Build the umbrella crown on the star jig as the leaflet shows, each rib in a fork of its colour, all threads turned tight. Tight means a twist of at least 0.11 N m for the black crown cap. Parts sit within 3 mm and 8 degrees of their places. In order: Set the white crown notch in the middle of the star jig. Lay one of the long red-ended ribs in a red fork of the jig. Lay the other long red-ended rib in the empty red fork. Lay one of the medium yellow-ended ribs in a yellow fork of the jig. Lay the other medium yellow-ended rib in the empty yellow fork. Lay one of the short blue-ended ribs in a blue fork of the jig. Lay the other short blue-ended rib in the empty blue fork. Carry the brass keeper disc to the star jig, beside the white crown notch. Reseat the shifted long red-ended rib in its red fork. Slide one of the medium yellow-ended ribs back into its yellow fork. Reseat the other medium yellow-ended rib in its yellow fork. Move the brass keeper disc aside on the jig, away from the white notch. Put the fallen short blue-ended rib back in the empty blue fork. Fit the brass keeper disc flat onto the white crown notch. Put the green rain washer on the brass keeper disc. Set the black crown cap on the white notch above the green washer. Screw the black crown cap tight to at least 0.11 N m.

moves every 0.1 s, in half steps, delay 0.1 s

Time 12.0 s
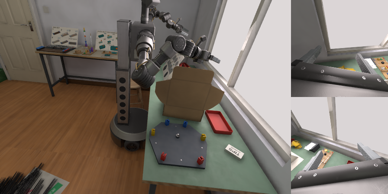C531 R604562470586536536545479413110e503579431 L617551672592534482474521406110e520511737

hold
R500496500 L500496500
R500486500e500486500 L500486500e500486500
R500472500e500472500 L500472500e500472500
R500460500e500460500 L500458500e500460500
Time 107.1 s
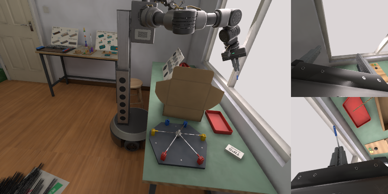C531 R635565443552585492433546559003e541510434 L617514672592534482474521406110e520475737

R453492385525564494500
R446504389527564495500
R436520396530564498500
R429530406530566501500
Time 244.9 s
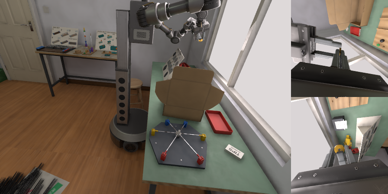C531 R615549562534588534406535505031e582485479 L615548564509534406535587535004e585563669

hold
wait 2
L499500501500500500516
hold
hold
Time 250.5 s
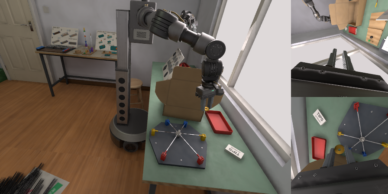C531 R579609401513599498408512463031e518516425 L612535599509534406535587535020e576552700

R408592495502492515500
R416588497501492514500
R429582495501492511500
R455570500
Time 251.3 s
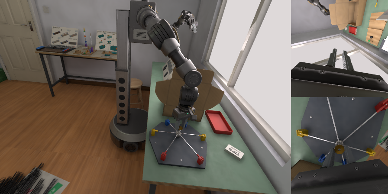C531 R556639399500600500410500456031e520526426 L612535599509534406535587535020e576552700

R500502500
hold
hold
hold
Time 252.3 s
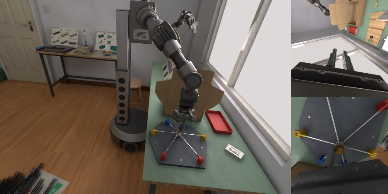C531 R557640399499600500410499456031e522527426 L612535599509534406535587535020e576552700

R499512499
R500512500
R501512501
R501510501
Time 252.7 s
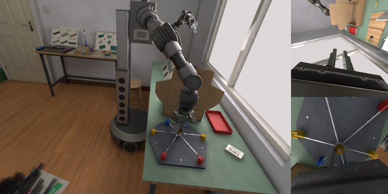C531 R557643399499600500410499456031e523528427 L612535599509534406535587535020e576552700

R499510501
R499512499
R499512499
R500508500
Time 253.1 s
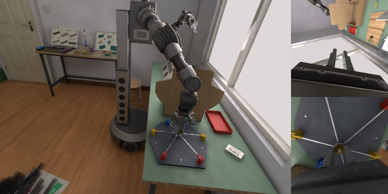C531 R557645399499600500410499456031e524530427 L612535600509534406535587535020e576552700

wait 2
R500500500
hold
R499500501500500500513
hold
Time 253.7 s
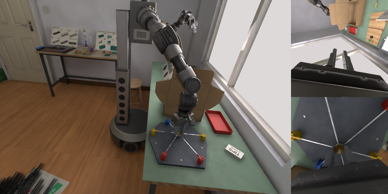C531 R557646399499600500410498456031e525530428 L612535600509534406535587535020e576552700

hold
hold
hold
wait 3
R500486500
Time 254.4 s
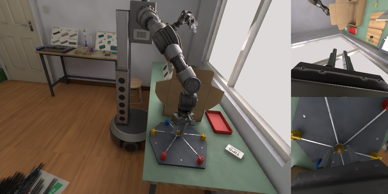C531 R556646399499600500410498456044e525530427 L612535599509534406535587535020e576552700

R501468499
R510448498499498499500
R524432494496498496500
R552426490493494493500
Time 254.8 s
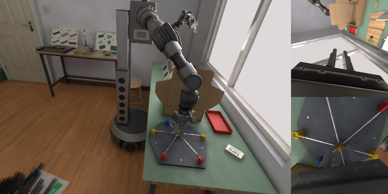C531 R558638399499600499410499456044e521525426 L612535599509534406535587535020e576552700

R576426485488492489500
R591426482486490485500
R597426482486488482500
R601424483486488480500
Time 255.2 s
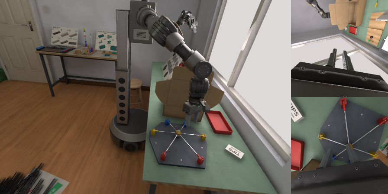C531 R574623396509599491413503450044e522520425 L612535599509534406535587535020e576552700

R600424487486488480489
R600420496488488481500
R602422503488486481500
R605422511488484481500
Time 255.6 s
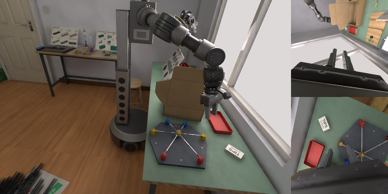C531 R595606394524596483419510442034e527516426 L611535599509534406535587535020e576552700

R605424521488484484500
R602426533491482486500e545474516
R600430544492480488500e548470519
R595438559491478489500
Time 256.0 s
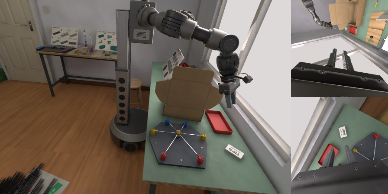C531 R617591399537591480429514431033e536511430 L612535599509534406535587535020e576552700

R589448572491478492500
R583458585494476495500
R570472592496474496500
R558484606496472496500
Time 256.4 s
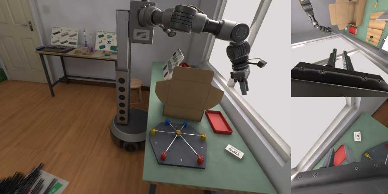C531 R635580414545588482442513420033e545508434 L612535600509534406535587535020e576552700

R546496614497472497500
R531512619497472500500
R522524625499470499500e526504516
R511536623499472499500e521510513
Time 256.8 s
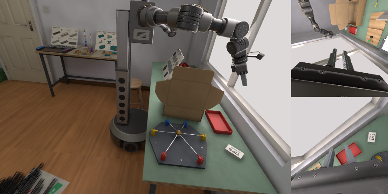C531 R644581438549587489460511409033e552508438 L612535599509534406535587535020e576552700

R502544620498472496500e522518512
R495554616498474496500e522526512
R492560617498476496500e526528516
R491564612497478495500e528532520
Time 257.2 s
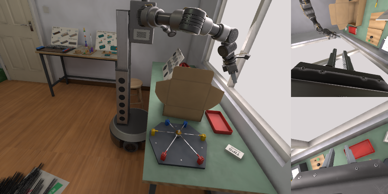C531 R645591463552585498479510403033e556512441 L612535600509534406535587535020e576552700

R492570614497480492500e533538527
R496572609497482492500
R497574605497486492500
R503574602495488490500
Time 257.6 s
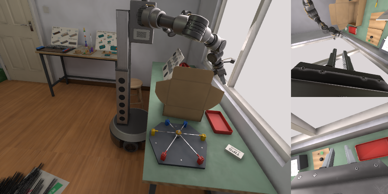C531 R644605487556583503493508401033e564521448 L612535600509534406535587535020e576552700

R508574604494490492500
R518572600494494492500
R525570598494498492500e554556583
R535570596494500492500e552554592
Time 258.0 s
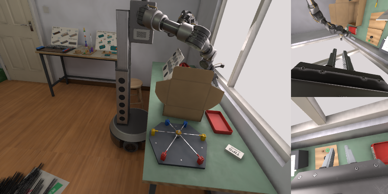C531 R646621508561579502499504400033e575534463 L612535599509534406535587535020e576552700

R540568593494500492500
R535568575495502493500
R526566555497502495500
R514554529
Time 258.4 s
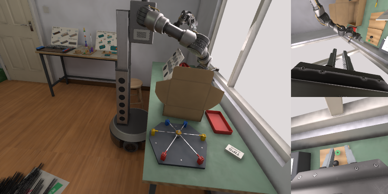C531 R654636525565576499499500400033e582546482 L612535600509534406535587535020e576552700

R506536508
R501518496
hold
hold
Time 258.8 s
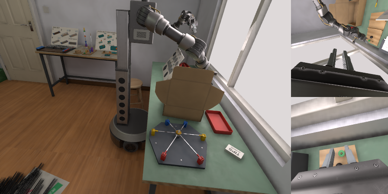C531 R655642528565576499498499400033e582550485 L612535599509534406535587535020e576552700

hold
R499518501
R499538501
R499546501
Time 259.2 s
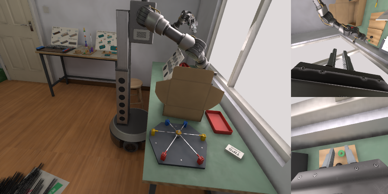C531 R655645528565576499498499400033e582552487 L612535600509534406535587535020e576552700

R500536500
R500524500
R499514499
hold
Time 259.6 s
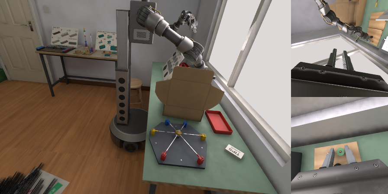C531 R655652528565576499498500400033e581556490 L612535600509534406535587535020e576552700

hold
R500498500500500500467
hold
hold
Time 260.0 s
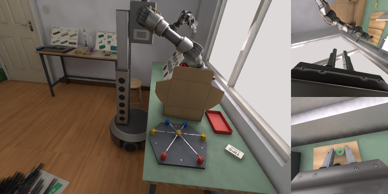C531 R655652528565576499498500400029e581556490 L612535600509534406535587535020e576552700

hold
hold
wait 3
R500486500
R500468497
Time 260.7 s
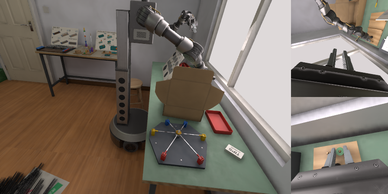C531 R655652528565576499498500400024e581556490 L612535600509534406535587535020e576552700

R497446489
R489434477499502504500
R479424452499504510500e501436439
R469422427498508514500
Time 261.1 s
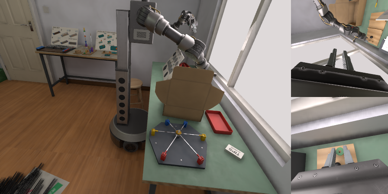C531 R653640525564577498498499400024e581546480 L612535600509534406535587535020e576552700

R467420408497510516500
R469420400498510514500
R477418396501508511500
R485418397502508510500
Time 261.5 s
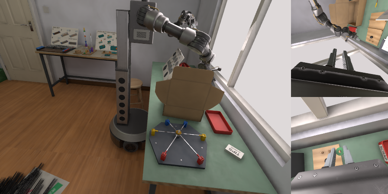C531 R647624506556582493491497400024e576532463 L612535600509534406535587535020e576552700

R490420397502510507500
R494420396503510505500e457440440
R498422394503510503500e453444442
R501422394504510501500e450452447
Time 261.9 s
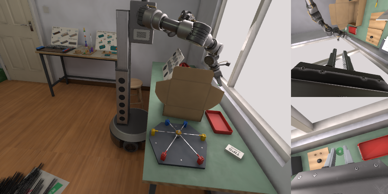C531 R645606484552585491485499401024e566520450 L612535600509534406535587535020e576552700

R502426389503510500500e451458453
R502430387504512498500
R501436385503512497500
R501440382501512496500
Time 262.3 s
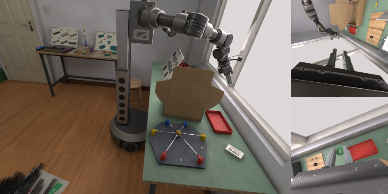C531 R645591461552585490477502403024e556513441 L612535600509534406535587535020e576552700

R496448381498514496500
R494458381498516496500
R488468379497516495500
R483480378497516495500
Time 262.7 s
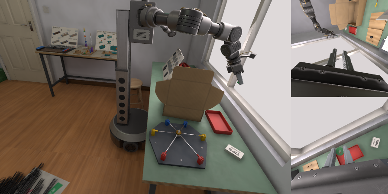C531 R644581436553583484467503406024e547510435 L612535600509534406535587535020e576552700

R474496380494516495500e462498482
R465512383493516493500
R456528391493514493500
R446544401491514495500
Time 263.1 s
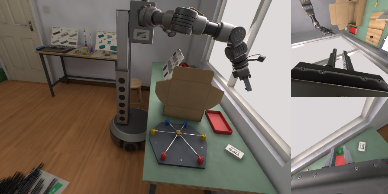C531 R638582411554580475457501410024e539512431 L612535600509534406535587535020e576552700

R436562416491512495500
R427574429493510493500
R421580448494508495500
R416582465496506496500
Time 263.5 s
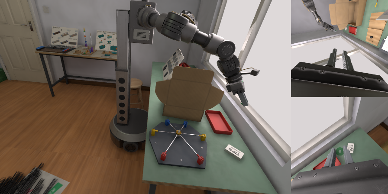C531 R624595394555577466450498414024e528518427 L612535599509534406535587535020e576552700

R410582481497504497500
R406578491498502496500
R400574501500502497500
R396570509503502497500
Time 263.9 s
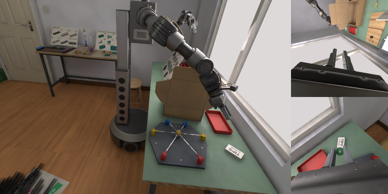C531 R605612390555575463447497415024e516522424 L612535599509534406535587535020e576552700

R390562514
R385554518
R382546521503502500500
R381540522503504500500
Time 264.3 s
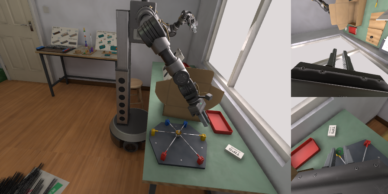C531 R582625393556575464446499416024e504522423 L612535599509534406535587535020e576552700

R391534520
R403534518501502501500
R438538512
R468542506
